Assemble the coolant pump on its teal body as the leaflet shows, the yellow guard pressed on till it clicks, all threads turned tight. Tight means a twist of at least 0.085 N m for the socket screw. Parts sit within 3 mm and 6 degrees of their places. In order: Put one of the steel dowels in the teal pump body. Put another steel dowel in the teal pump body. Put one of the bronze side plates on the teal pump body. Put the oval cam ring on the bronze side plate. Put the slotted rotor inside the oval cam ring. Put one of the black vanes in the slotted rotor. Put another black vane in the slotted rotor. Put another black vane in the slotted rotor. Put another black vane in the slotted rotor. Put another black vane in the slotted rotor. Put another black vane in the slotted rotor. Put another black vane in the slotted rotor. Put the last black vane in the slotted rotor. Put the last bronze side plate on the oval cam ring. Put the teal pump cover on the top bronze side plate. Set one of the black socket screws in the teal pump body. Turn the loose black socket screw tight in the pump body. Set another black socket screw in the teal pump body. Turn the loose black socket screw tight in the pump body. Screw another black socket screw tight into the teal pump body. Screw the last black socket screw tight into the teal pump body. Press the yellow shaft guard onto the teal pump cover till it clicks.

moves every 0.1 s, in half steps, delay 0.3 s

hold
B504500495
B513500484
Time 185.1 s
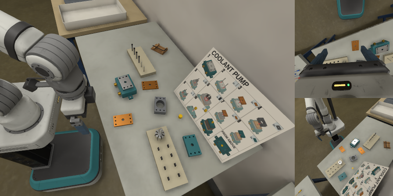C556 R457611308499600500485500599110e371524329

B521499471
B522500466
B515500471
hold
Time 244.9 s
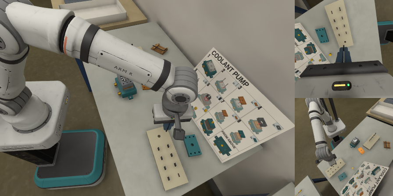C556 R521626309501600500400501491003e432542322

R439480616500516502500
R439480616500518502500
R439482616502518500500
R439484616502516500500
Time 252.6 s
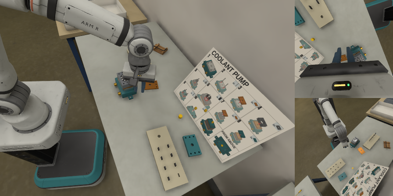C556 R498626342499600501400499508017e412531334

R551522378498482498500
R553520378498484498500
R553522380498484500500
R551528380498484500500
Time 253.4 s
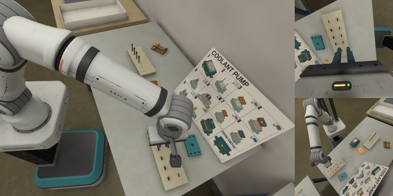C556 R520635289500600501402500482017e434545314

R518592460498492498500
R510578482500494498500
R504554494
R502534498
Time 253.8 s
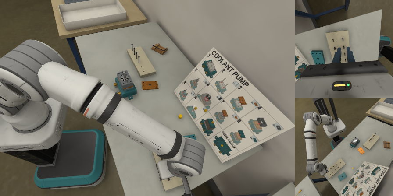C556 R528653272499600500404499473017e446559303

R500516500
hold
hold
hold
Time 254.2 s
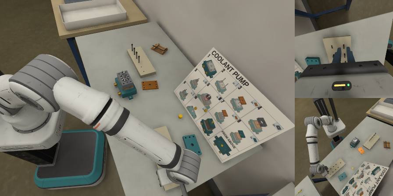C556 R529663270500600501404500471017e450565300

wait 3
R500508500
R500516500
R500520500
R500516502
hold
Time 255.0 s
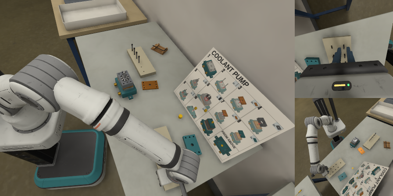C556 R529664270500600500404500471017e450565300

R500502500
R500500498500498500483
hold
hold
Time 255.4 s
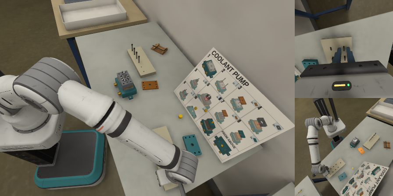C556 R529667271500600500404500471017e451567300

hold
hold
hold
hold
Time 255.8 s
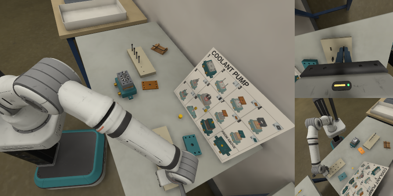C556 R529667270500600501405500470003e451567300

hold
R500484500
R500466500
R498448502
R498434504
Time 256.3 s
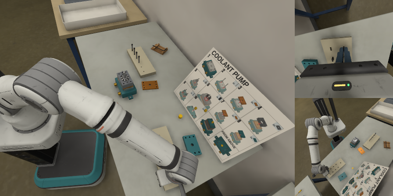C556 R529667270500600501405500470003e451567300

R494414514
R488398526500498500500
R478396546
R470404568500498502500
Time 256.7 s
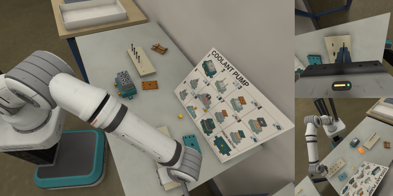C556 R529657271500600500405500470003e448563301

R462420588500496502500
R453438600
R449456608502498500500
R449468612502498500500
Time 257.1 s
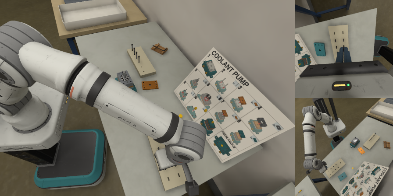C556 R524635280500600500405500469003e439551308

R449474614500496500500
R447476616500496502500
R447476616502496502500
R447476616
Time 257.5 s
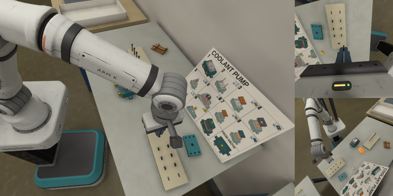C556 R514625303501600500406501467003e426539320

R447476616502496500500
R449476616
R449476616502498502500
R449478616502496502500
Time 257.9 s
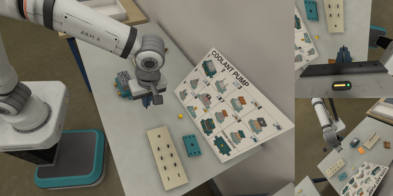C556 R502619328500600500407500464003e414532330

R447478616
R447482616502496500500
R449498614
R453520608502498502500
